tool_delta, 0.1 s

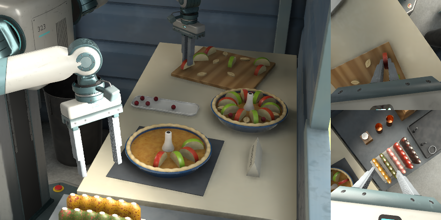R -143 739 1010, 9 99 -14, -82 0 -57, 80. L 99 908 1935, 0 100 0, -70 0 72, 15. Base. Camera 958, 1 51 86, 100 -1 0

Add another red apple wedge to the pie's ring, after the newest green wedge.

R500500500500500500500 L522479476500500500498 B500500500
